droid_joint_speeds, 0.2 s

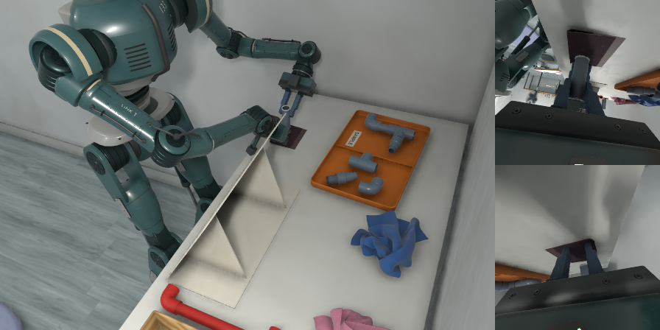R joints 53 -8 -94 67 -112 42 -21, 348 243 797, -5 60 -80, -100 -7 0, 28. L joints -8 38 14 98 89 -97 93, 338 307 864, 3 -77 -64, 100 4 -1, 26. Torso joints 445. Base. Camera 977 -739 1726, -46 59 -66, 82 57 -7

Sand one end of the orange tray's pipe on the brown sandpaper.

[0.00, 0.00, 0.00, 0.00, 0.00, 0.00, 0.00, 0.75, 0.02, -0.07, -0.06, -0.06, -0.02, 0.04, -0.05, 1.00, 0.000, 0.000, 0.000, 0.00]
